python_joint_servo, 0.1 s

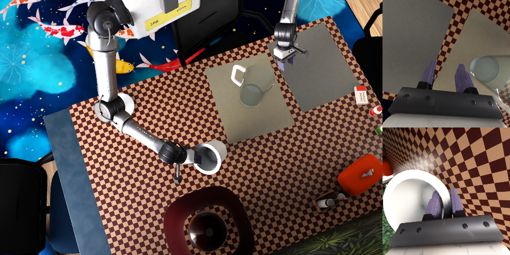R joints 29 26 -31 85 -124 65 55, 595 -174 845, 36 51 -78, -41 -66 -62, 22. L joints 33 78 -60 122 42 -55 -120, 435 400 913, 49 0 -87, 7 -100 4, 42. Torso joints 386. Base. Camera 803 -315 2297, -23 13 -96, 51 86 0
right.servo_j([0.507, 0.454, -0.537, 1.482, -2.167, 1.139, 0.954])
right.gripper.move(0.022)
left.servo_j([0.574, 1.364, -1.041, 2.131, 0.738, -0.953, -2.099])
left.gripper.move(0.042)
torso.move(0.386)
base.move(0.000, 0.000, 0.000)

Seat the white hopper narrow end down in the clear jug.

right.servo_j([0.518, 0.485, -0.604, 1.622, -2.291, 1.229, 1.027])
right.gripper.move(0.000)
